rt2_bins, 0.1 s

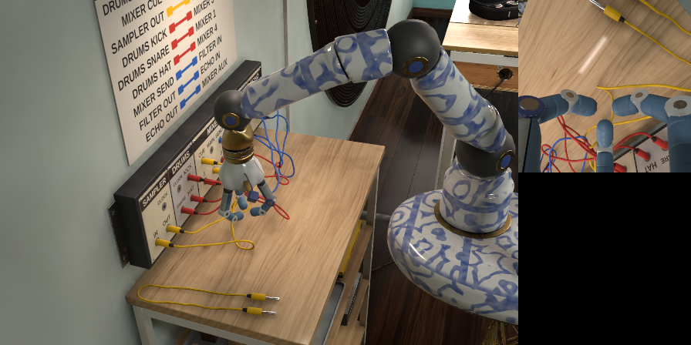R 500 227 159, -1 -6 -100, 99 14 -1, 19, tips 0 -17 133, 15 9 133, -15 9 133. Base. Camera 90 1079 896, 33 -76 -56, -93 -37 -5

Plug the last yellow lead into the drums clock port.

0 123 136 124 130 128 93 221 128 128 128 128 128 128 128 128 128 128 128 128
